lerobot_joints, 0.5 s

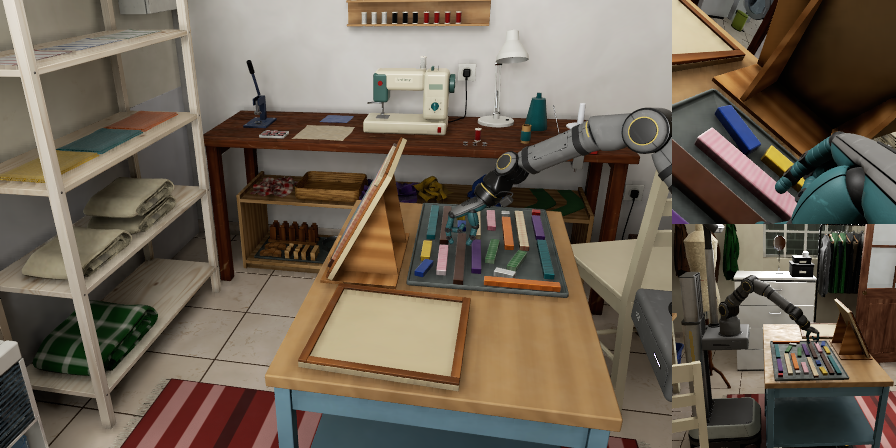R joints 45 40 15 84 32 33 -56, 540 -229 58, 2 14 -99, 100 -1 2, 17, tips 13 18 104, 13 60 105, 5 36 63. Torso joints 469. Base. Camera 536 1145 702, 21 -89 -40, -98 -21 -3
{"j1.pos": 45.0, "j2.pos": 40.2, "j3.pos": 14.7, "j4.pos": 83.8, "j5.pos": 31.7, "j6.pos": 33.1, "j7.pos": -55.9, "grip.pos": 21, "thumb_x.pos": 12.7, "thumb_y.pos": 18.4, "thumb_z.pos": 104.2, "index_x.pos": 13.0, "index_y.pos": 60.1, "index_z.pos": 104.9, "middle_x.pos": 5.4, "middle_y.pos": 36.4, "middle_z.pos": 62.7, "t1.pos": 468.6, "forward.pos": 0.0, "left.pos": 0.0, "turn_left.pos": 0.0}

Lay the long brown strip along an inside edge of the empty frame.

{"j1.pos": 46.4, "j2.pos": 44.4, "j3.pos": 16.6, "j4.pos": 85.0, "j5.pos": 33.7, "j6.pos": 28.6, "j7.pos": -60.5, "grip.pos": 22, "thumb_x.pos": 12.9, "thumb_y.pos": 19.0, "thumb_z.pos": 104.6, "index_x.pos": 13.0, "index_y.pos": 60.2, "index_z.pos": 105.0, "middle_x.pos": 5.4, "middle_y.pos": 37.1, "middle_z.pos": 62.1, "t1.pos": 468.6, "forward.pos": 0.1, "left.pos": -0.1, "turn_left.pos": 0.0}
